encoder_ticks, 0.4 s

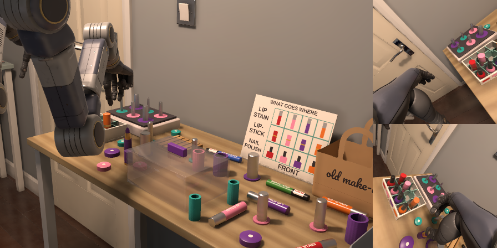R joints -11 20 -26 107 4 -87 10, 434 33 163, 2 2 -100, 86 50 3, 33, tips 15 23 124, 24 71 126, 6 70 126, -10 40 66, -21 39 60. L joints 28 17 18 119 22 -107 -35, 382 379 192, 0 0 -100, -100 0 0, 96, tips 15 12 123, 21 -106 124, 4 -106 125, -13 -107 122, -28 -104 102. Torso joints 647. Base. Camera -341 -1016 539, 68 65 -33, 70 -72 2
1917,2274,1756,3269,2090,1061,2158,33,15,23,124,24,71,126,6,70,126,-10,40,66,-21,39,60,2370,2238,2254,3402,2298,831,1648,96,15,12,123,21,-106,124,4,-106,125,-13,-107,122,-28,-104,102,647,0,0,2048

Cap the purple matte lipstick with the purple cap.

2043,2111,1815,3410,2128,1053,1970,33,15,22,124,24,71,125,6,71,126,-10,40,66,-21,39,60,2370,2238,2254,3402,2297,831,1648,96,15,12,123,21,-106,124,4,-106,125,-13,-107,122,-28,-104,102,647,0,0,2048
